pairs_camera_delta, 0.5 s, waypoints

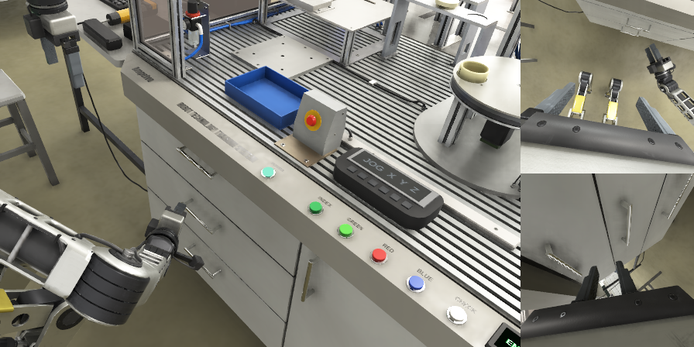R -196 98 1078, 8 -37 93, -35 86 37, 32. L -388 -208 894, -6 76 65, 67 51 -54, 110. Camera 1032, 6 -76 -65

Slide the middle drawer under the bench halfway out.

R: position x=-3 y=+42 z=+36 | L: position x=-3 y=+42 z=+36
